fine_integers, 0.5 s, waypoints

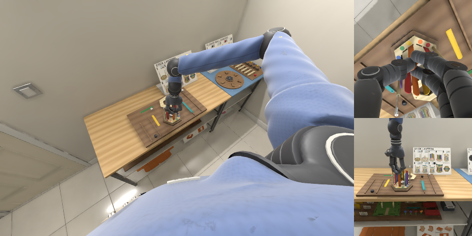R 661 -195 172, 9 3 -100, 41 91 6, 0, tips 0 -7 175, 15 5 176, -15 6 177. Base. Head -20 55. Camera 125 -31 896, 53 -19 -82, -34 -94 0
66099,-19481,17159,6450,29852,697,0,0,-722,17492,1517,526,17617,-1517,600,17727,0,0,0,-3464,9622

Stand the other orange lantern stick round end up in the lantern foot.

66746,-19227,19188,-5521,30517,530,0,0,11,17203,1517,76,17437,-1517,-148,17377,-3,1,2,-3438,9615
